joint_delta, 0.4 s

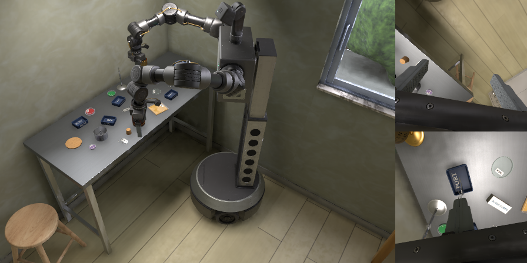R joints 101 21 -121 64 -70 21 74, 644 -280 150, 0 0 -100, -86 50 0, 0. L joints -39 136 31 104 -64 29 139, 492 429 292, 0 0 -100, 0 100 0, 110. Torso joints 774. Base. Camera 199 1612 1387, 2 -73 -69, -100 -4 2

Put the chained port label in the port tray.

R455496499479530477495501 B500500500
